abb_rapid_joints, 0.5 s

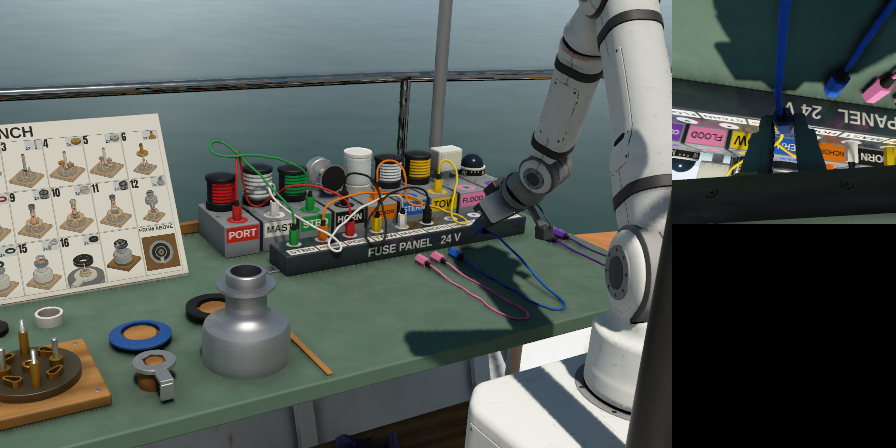R joints 24 32 122 -43 -24 10, 621 -185 914, 72 -2 -70, -14 97 -18, 16. Torso joints 497. Camera -517 771 1429, 82 -46 -34, -48 -88 3
MoveAbsJ [24.2,32.0,122.1,-43.0,-23.5,10.2], vmax, fine, tool0;
g_MoveTo 16.4;
Set_torso [497.3];

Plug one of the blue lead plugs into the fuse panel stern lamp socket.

MoveAbsJ [23.3,27.3,118.9,-55.1,-10.9,-17.6], vmax, fine, tool0;
g_MoveTo 0.4;
